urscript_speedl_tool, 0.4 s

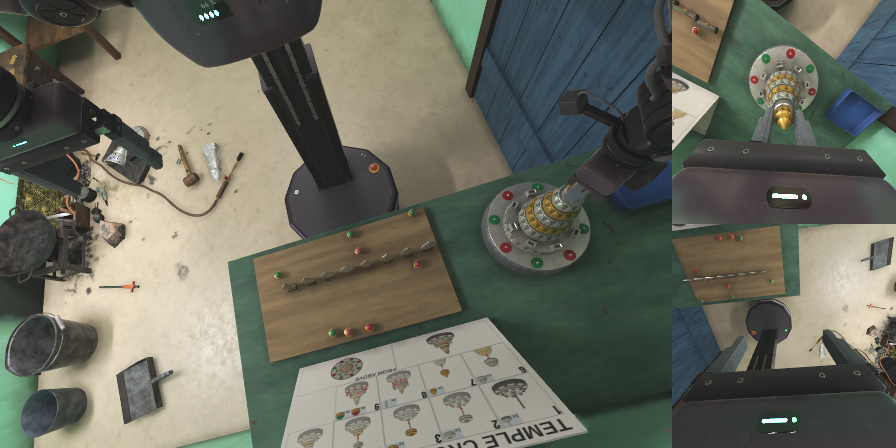R -357 322 198, 0 100 0, -97 0 -24, 110. L 291 546 221, 0 100 0, 75 0 66, 29. Base. Camera 778, -18 93 32, 98 19 0

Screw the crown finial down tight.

speedl(in_tool([0.000, 0.000, 0.000, 0.00, 0.00, 0.00]), a=5) # right
rq_move(0) # right
speedl(in_tool([0.001, 0.001, 0.000, -0.01, 0.00, 2.00]), a=5) # left
rq_move(255) # left
set_base([0.000, 0.000, 0.000])
